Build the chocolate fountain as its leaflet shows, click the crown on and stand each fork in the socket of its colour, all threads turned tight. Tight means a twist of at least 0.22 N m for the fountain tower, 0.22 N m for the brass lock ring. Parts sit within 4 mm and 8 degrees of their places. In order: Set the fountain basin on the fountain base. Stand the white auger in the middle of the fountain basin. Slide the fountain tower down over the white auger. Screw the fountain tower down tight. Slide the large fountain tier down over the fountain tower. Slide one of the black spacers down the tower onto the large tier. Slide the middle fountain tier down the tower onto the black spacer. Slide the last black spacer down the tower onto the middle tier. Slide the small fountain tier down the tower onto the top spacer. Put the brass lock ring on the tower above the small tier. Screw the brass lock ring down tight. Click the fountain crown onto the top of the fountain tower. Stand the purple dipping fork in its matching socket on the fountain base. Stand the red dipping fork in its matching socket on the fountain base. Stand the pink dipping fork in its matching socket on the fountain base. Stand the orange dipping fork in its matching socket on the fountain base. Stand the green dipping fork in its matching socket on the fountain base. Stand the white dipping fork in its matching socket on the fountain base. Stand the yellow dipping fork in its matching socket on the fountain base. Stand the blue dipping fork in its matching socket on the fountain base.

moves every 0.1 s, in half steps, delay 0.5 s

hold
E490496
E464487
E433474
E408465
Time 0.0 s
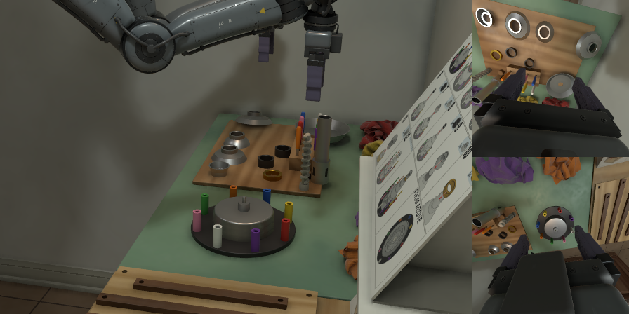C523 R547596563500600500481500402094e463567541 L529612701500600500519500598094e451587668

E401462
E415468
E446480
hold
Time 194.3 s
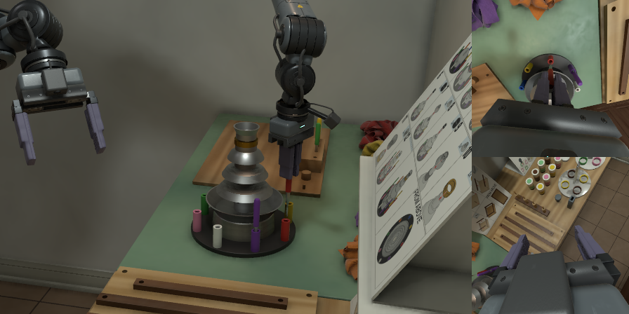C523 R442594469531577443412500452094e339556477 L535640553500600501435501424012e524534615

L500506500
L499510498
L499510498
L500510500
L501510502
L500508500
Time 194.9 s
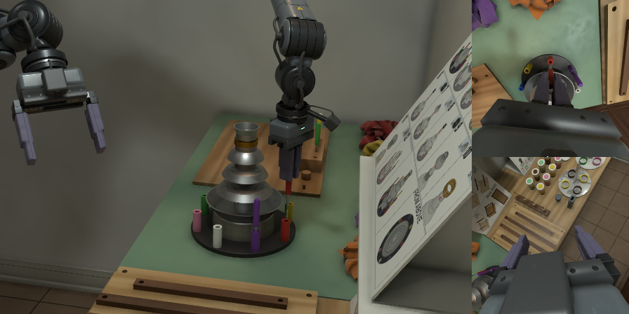C523 R442594469531577444412500452094e339556477 L536640553501600500434501424012e524534615

hold
hold
hold
L500514500
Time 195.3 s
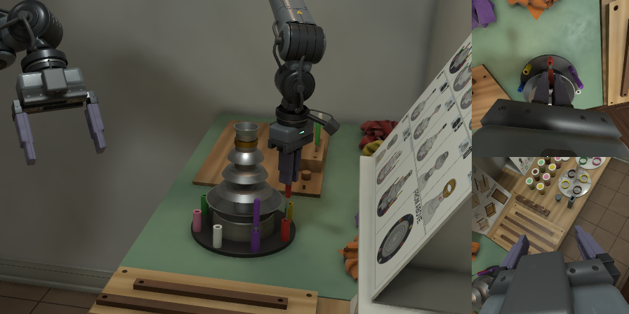C523 R442594469531577444412500452094e339556477 L535643553500600501434501425012e523535614

L500530500
L500540500
L500540500
L500530500
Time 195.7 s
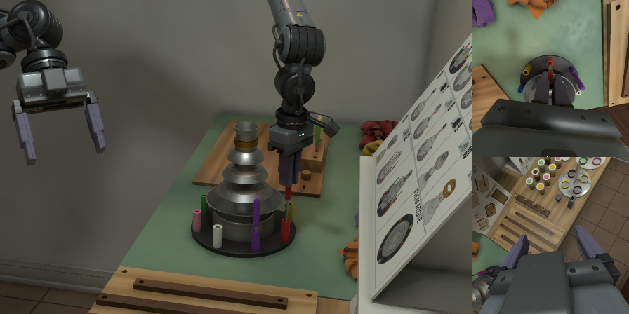C523 R442594469531577444412500452094e339556477 L535644553500600501434501425012e523536614

L500518500
L500508500
hold
hold
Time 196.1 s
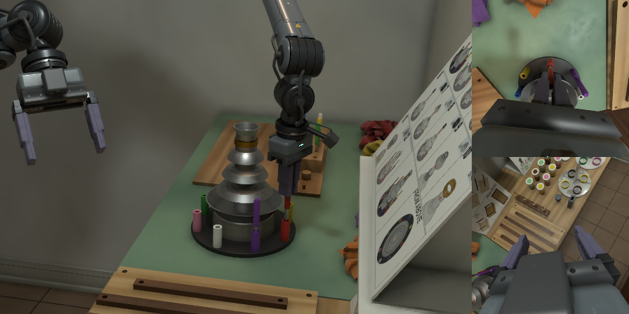C523 R442594469531577443412500452094e339556477 L535650553500600501434501424012e521539612

L502500499500500500517
hold
L500500500
hold
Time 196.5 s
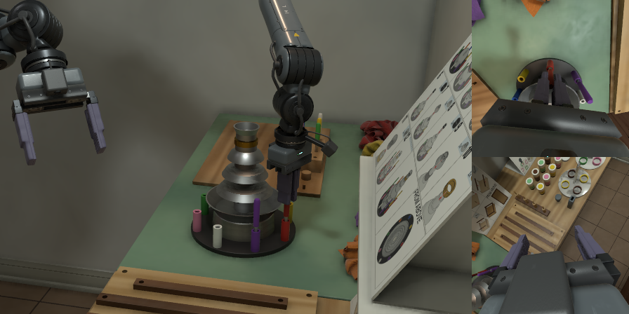C523 R442594469531577443412500452094e339556477 L535654553500600501434501425012e520542611

hold
hold
hold
hold
hold
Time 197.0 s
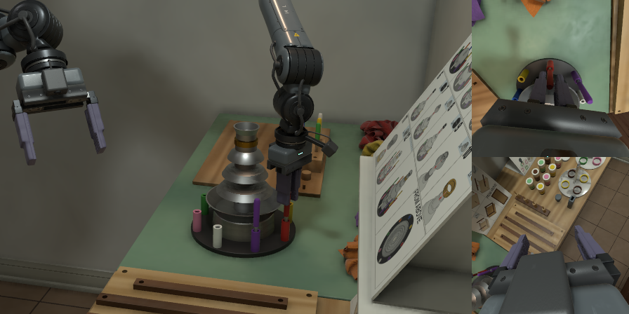C523 R442594469531577444412500452094e339556477 L535654553500600501434501425029e520542611

hold
hold
L500480500
L501458502
